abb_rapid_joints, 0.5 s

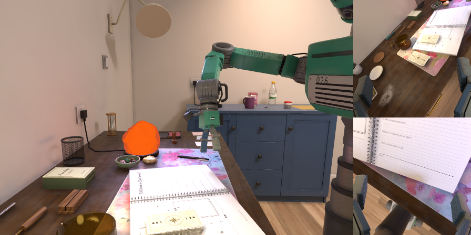R joints 105 28 61 104 104 45 62, 488 -77 87, 4 35 -94, 10 -93 -34, 116. L joints 148 19 -56 110 77 -87 20, 426 526 297, 65 -62 -44, -74 -63 -21, 116. Torso joints 255. Base. Camera 685 705 351, -11 -98 -18, -99 11 0
T_ROB_R: MoveAbsJ [104.8,27.9,60.6,104.2,104.0,45.4,62.3], vmax, fine, tool0;
T_ROB_R: g_MoveTo 116.0;
T_ROB_L: MoveAbsJ [148.4,18.7,-55.7,110.0,77.0,-87.3,19.9], vmax, fine, tool0;
T_ROB_L: g_MoveTo 116.0;
Set_torso [255.3];
Set_base [0.0,0.0,0.0];

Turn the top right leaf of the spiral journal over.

T_ROB_R: MoveAbsJ [100.3,26.9,62.6,100.7,113.6,51.5,56.6], vmax, fine, tool0;
T_ROB_R: g_MoveTo 76.0;
Set_base [0.0,-0.1,0.0];
